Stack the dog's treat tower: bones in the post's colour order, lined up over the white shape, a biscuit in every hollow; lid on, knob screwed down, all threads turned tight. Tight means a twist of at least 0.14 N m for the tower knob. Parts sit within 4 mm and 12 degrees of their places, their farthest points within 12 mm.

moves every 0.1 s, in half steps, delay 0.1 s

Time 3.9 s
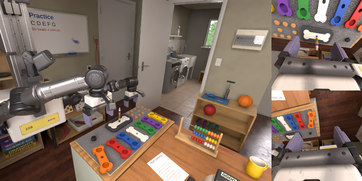C522 R467583369500600500435500424094e392569373 L497628488500600500435500424094e453617547

hold
R500498500 L500498500
R500494500e500494500 L500494500e500494500
R500486500e499484498 L500486500e500486500
R500478500e499476498 L500478500e500478500
R500472500e500472500 L500474500e500472500
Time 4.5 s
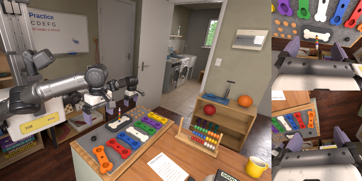C522 R467581369500600500435500424094e392568373 L497626488500600500435500424094e453616547

R500466500e500466500 L500468500e500466500
R500460500e503462505 L500458500e500460500
R502454501e509470519 L500452500e500454500
R502450501e514476531 L500450500e500452500
R502450501e511470526 L500450500e500452500
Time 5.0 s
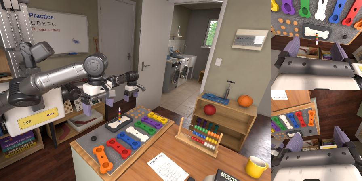C522 R467569369500600500435500424094e394558377 L497615488500600500435500424094e453604547

R500452500e504458507 L500452500e500454500
R501454498e500454500 L500454500e500454500
R500454500e500454500 L500456500e500454500
R500454500e499452498 L500454500e500454500
R500456500e497452495 L500454500e500454500
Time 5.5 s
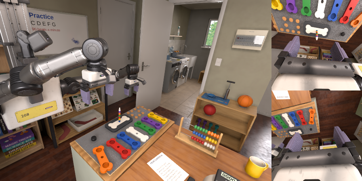C522 R467558369500600500435500424094e394549378 L497603488500600500436500424094e453594547

R501456498e499456502 L500456500e500456500
R500454500e501458504 L500456500e500454500
R499452502e501456502 L502454501e500454500
R500456500e497454495 L500456500e500456500
R501460498e498454493 L500458500e500460500
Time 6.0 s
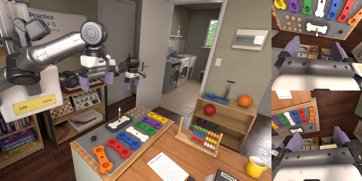C522 R467544369500600500435500424094e394535378 L497590488500600500436500424094e453579547

R500458500e501458502 L500456500e500456500
R500456500e501458502 L500456500e500456500
R502458501e499456498 L500458500e500458500
R500456500e500456500 L500458500e500456500
R500454500e498454499 L500456500e500456500
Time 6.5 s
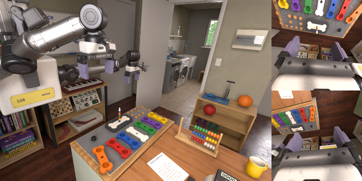C522 R467533369500600500435500424094e394523377 L497579488500600500435500424094e453568547

R500454500e499454502 L500454500e500454500
R500454500e501458504 L501454498e500454500
R500456500e499454498 L500456500e500454500
R500456500e500458500 L500456500e500456500
R501458498e499456498 L500458500e500458500
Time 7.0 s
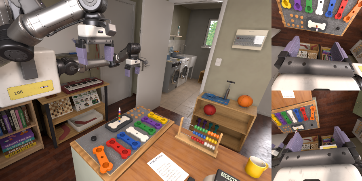C522 R467523369500600500435500424094e394514378 L497568488500600500436500424094e453558547

R502458501e499454498 L500456500e500458500
R500452500e501456502 L500454500e500454500
R500452500e500454500 L500454500e500454500
R500454500e500454500 L500452500e500452500
R500454500e499456502 L500454500e500454500
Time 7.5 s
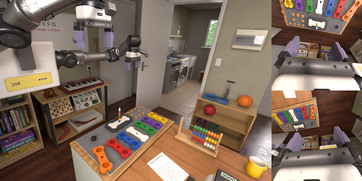C522 R467511369500600500435500424094e394502378 L497556488500600500436500424094e453546547

R499454502e500454500 L500454500e500454500
R500456500e499454498 L500456500e500458500
R501456498e499456498 L500456500e500456500
R500454500e499454498 L500456500e500454500
R500454500e499456502 L500454500e500454500
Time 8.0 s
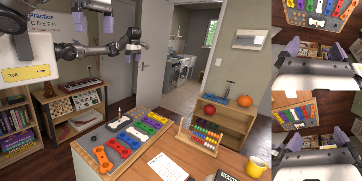C522 R467499369500600500435500424094e394490378 L497544488500600500435500424094e453535547

R500458500e499456498 L500458500e500458500
R500462500e493448481 L500462500e500462500
R500470500e486442467 L500470500e500468500
R500474500e490454476 L500476500e500474500
R500482500e496474491 L500484500
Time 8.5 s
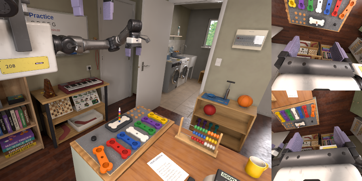C522 R467489369500600500435500424094e392477374 L497534488500600500435500424094e453524547

R500492500e500492500 L500490500
hold
hold
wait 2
L500500500 B500502497
B500507492
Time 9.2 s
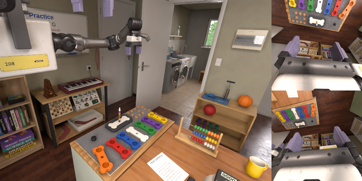C522 R467487369500600500435500424094e392473373 L497533488500600500435500424094e453521547

B500512485
B500518478
B499524471
B498529465
B498535460
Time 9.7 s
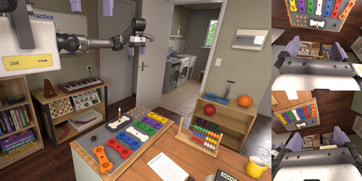C522 R467487366500600500430500429094e392473377 L506533483500600500430500429094e469522545

B497540454
B494545449
B491550444
B489555439
B486559435
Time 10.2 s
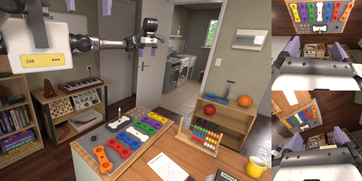C522 R465487364500600500419500441094e393473386 L522533473500600500419500441094e493521541

B482562432
R499500502 B478565429
B473566427
B468566425
B465566425
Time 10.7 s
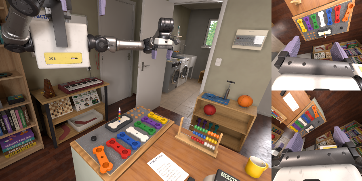C522 R459487368500600500407500463094e394473406 L542533459500600500407500463094e531521532

B461565424
B457562424
B454559424
B453555426
B451550428
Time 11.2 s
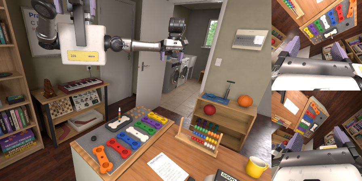C522 R448487382500600500401500490094e396473437 L552533447500600501401500490094e562521520

B450545431
B451540434
B453536437
B456531441
B459525446
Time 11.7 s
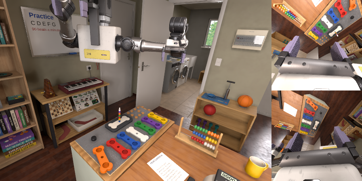C522 R433487405500600500401500517094e398473475 L551533440500600501401500517094e581521506

B462520451
B466517456
B470514462
B475511468
B480508474
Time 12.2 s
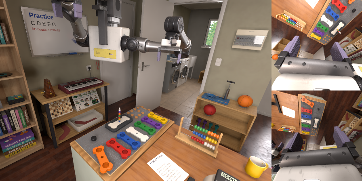C522 R423487423500600500406500533094e399473496 L545533438500600501406500533094e584521499

B485505481
B490503487
hold
hold
hold
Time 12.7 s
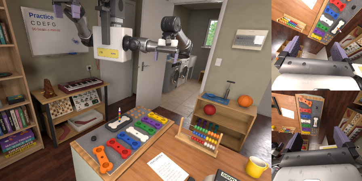C522 R419487429500600500408500538094e399473502 L542533437500600500407500538094e584521497

hold
hold
L496520501500502500493
L490542499500504500500
L482568499500512500500
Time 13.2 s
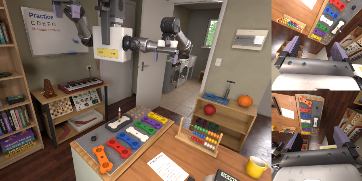C522 R419487429500600500407500538094e400473502 L541537437500600500408500539094e584524498

L480584499500522500500
L479588500500530500500
L479582500500536500500
L480576499500538500500
L482576499500538500500
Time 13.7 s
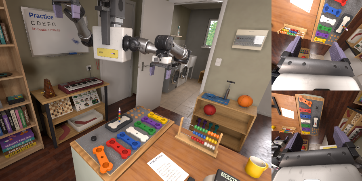C522 R419487429500600500407500538094e400473502 L536556437500600501420500560087e584532499

L482574499500538500500e501510504
L482574499500540500500e501502502
L482574499498540499500e499498498
L482574499498538501500e499492496
L482574499499538502500e496504493
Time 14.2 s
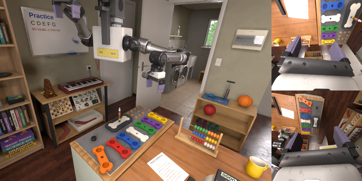C522 R419487429500600500407500538094e399473502 L531577437501600500446500584087e584534499

L482574499500538500500
L480574499500538500500
L480576499500538500500
L482574499500538500500
L482574499500538500500
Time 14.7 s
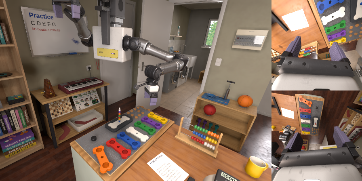C522 R419487429500600500407500538094e399473502 L526596437500600500478500598087e581543497

L482574499500538500500
L482576499500538500500
L482574499498538499500
L482574499498538499500
L481574501500538500500
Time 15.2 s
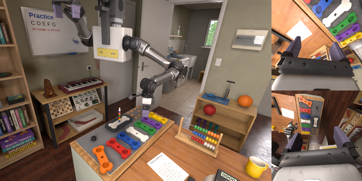C522 R419487429500600500407500538094e399473502 L521618437500600500516500599087e575559497

L481574501500538500500
L482574499500538500500
L482576499500538500500
L482578499500538500500
L480580499498536499500
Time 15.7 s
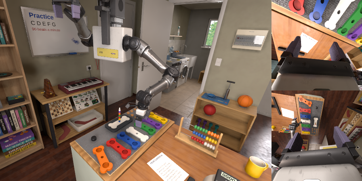C522 R419487429500600500407500538094e399473502 L516636437500600501546499589087e569567496

L478584498498530501500
L479582500499522502500
L485566502500514500500
L488544499
L494522498
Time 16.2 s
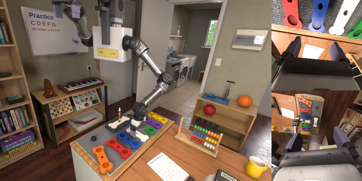C522 R419487429500600500407500538094e399473502 L511657437500600500564500576087e558579496

hold
hold
hold
L500520500
L500544500
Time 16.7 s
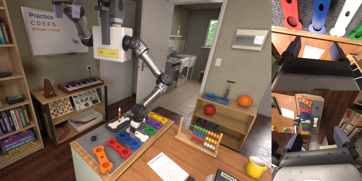C522 R419487429500600500407500538094e399473502 L511658437500600500564500577087e558579496

L497568503
L499576502
L499566502
L498546501
L500524500
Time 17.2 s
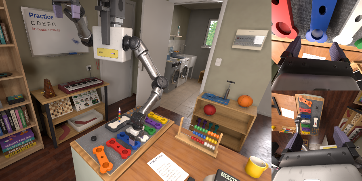C522 R419487429500600500407500538094e399473502 L511675437500600500564500577087e550586496

hold
hold
hold
L498516499
L498532499
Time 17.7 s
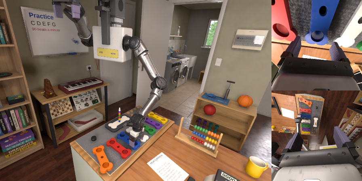C522 R419487429500600500407500538094e399473502 L511677437500600500564500577087e549588496

L498540501
L502534501
L502524501
L500516500
hold
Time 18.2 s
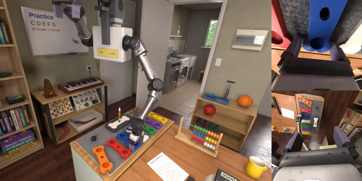C522 R419487429500600500407500538094e399473502 L511685438500600500564500577087e543591496

hold
hold
L500500500500500500477
hold
hold
hold
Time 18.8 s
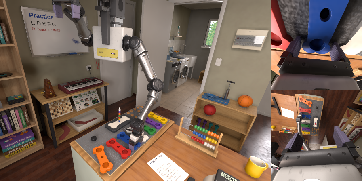C522 R419487429500600500407500538094e399473502 L511686438500600500564500577086e542591496

hold
hold
L500490500
L499470502
L496448515500496500500
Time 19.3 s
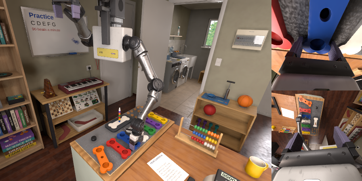C522 R419487429500600500407500538094e399473502 L510684438500600500564500577075e543591496

L488432534500490500500e552480529
L484432552500480500500
L483440553502470501500
L484448552502464501500
L482454551502462501500
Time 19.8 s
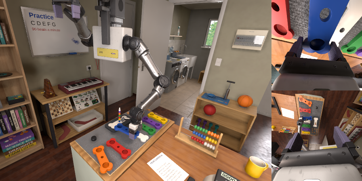C522 R419487429500600500407500538094e399473502 L507668448500600500550500586075e555586502

L481460553500460500500
L483460553499460502500
L483460553499462502500
L483462553502462501500
L479464554502462501500
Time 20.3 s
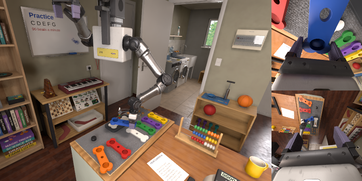C522 R419487429500600500407500538094e399473502 L503656463500600500513500599075e563584513

L480464557502462501500
L480466557500462500500
L482468557500462500500
L480470557500462500500
L480470559500462500500e496516551
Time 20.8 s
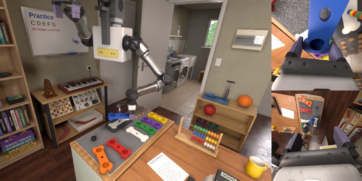C522 R419487429500600500407500538094e399473502 L498648477500600500482500598075e564585521

L479474561499462502500
L480478563499462502500
L481480561502462501500
L477484562502462501500
L476488564500462500500
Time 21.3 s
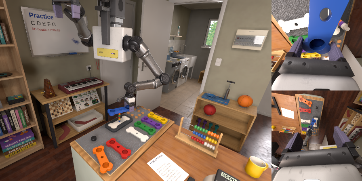C522 R419487429500600500407500538094e399473502 L493641493500600500449500586075e563589535

L477494566500462500500
L476500570500466500500
L475504574500470500500
L477510566500480500500
L483516547499490502500
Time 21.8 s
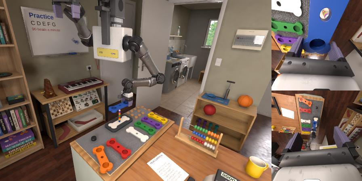C522 R419487429500600500407500538094e399473502 L487641513500600500424500565075e556593556

L491516525
L497508510
L499502502500500500500
hold
hold
L501514498
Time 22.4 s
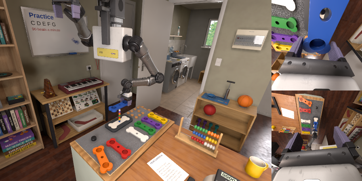C522 R419487429500600500407500538094e399473502 L486643516500600500423500564075e555593559

L501530496
L501534496
L501526498
L500526500
L500534500
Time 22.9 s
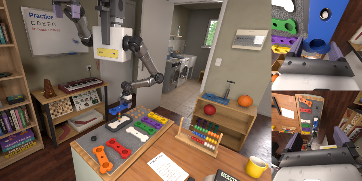C522 R419487429500600500407500538094e399473502 L486649516500600500423500564075e555593559

L500552500
L500570500
L500586500
L500592500
L500582500
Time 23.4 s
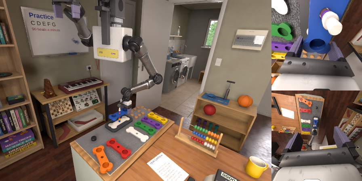C522 R419487429500600500407500538094e399473502 L486665516500600500423500564075e551596559

L500564500
L500542500
L500524500
L500510500
hold
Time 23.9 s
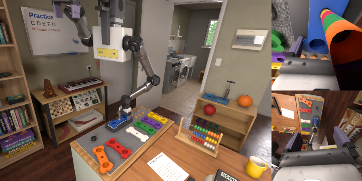C522 R419487429500600500407500538094e399473502 L486680516500600500423500564075e547599558

hold
L500502500500498500510
hold
L502502501500500500500
hold
hold
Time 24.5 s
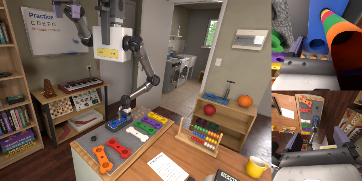C522 R419487429500600500407500538094e399473502 L486681516500600500423500564078e546599558

hold
L500490500
L500472500
L506458508500498500460
L514454518500492500460
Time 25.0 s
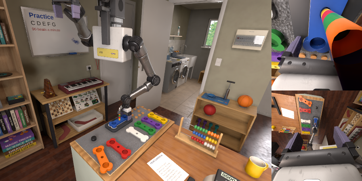C522 R419487429500600500407500538094e399473502 L486677516500600500423500564085e548598559

L527468537500486500460
L541492555500478500460
L550514566500472500464
L550528566500472500500
L541530555500478500500
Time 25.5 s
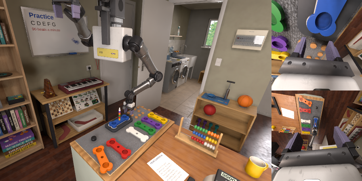C522 R419487429500600500407500538094e399473502 L494673526500600500414500552056e554590569

L529526539500488500500
L517516521
L507506506500498500500
hold
hold
